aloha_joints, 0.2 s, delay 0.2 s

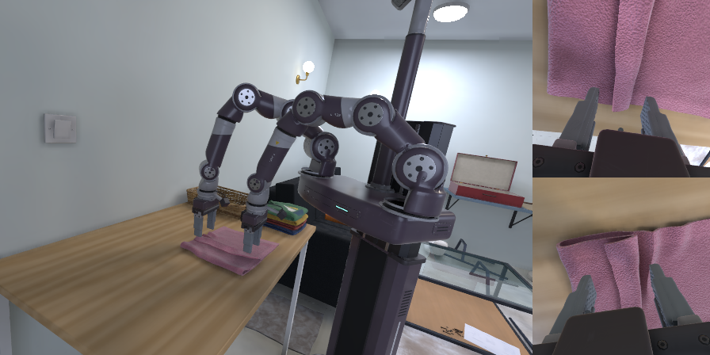R joints 16 54 14 99 -10 15 42, 421 -307 64, -4 -4 -100, -75 -66 5, 63. L joints -55 50 27 82 9 21 -2, 291 -163 65, -4 -4 -100, -75 -66 6, 50. Torso joints 779. Base. Camera 637 567 463, -44 -88 -19, -90 42 14
[-0.961, 0.873, 0.465, 1.425, 0.156, 0.373, -0.037, 0.53, 0.287, 0.934, 0.251, 1.724, -0.180, 0.260, 0.734, 0.67, 0.779, 0.000, 0.000, 0.000]

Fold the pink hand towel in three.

[-0.745, 0.845, 0.517, 1.426, 0.322, 0.379, -0.407, 0.39, 0.155, 1.048, 0.181, 1.528, -0.204, 0.464, 0.876, 0.56, 0.779, 0.000, 0.000, 0.000]
